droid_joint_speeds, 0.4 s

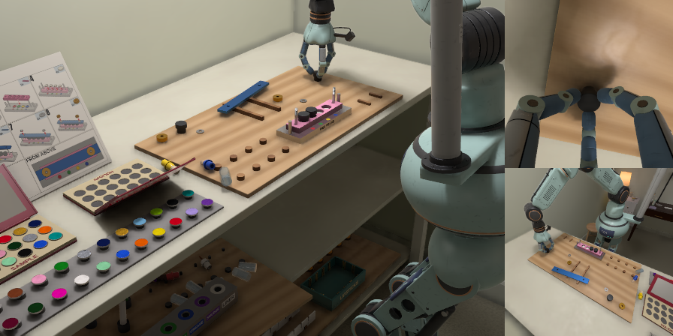R joints 26 49 78 5 47 -107, 521 -267 43, 0 0 -100, 21 98 0, 24, tips 0 -20 147, 17 10 147, -18 10 147. Torso joints 277. Base. Camera -527 1275 779, 56 -66 -50, -77 -64 -1

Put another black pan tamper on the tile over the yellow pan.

[-0.02, -0.10, 0.12, 0.00, -0.02, 0.02, 0.93, 0.000, 0.000, 0.000, 0.000, 0.000, 0.000, 0.000, 0.000, 0.000, 0.000, 0.000, 0.000, 0.000]
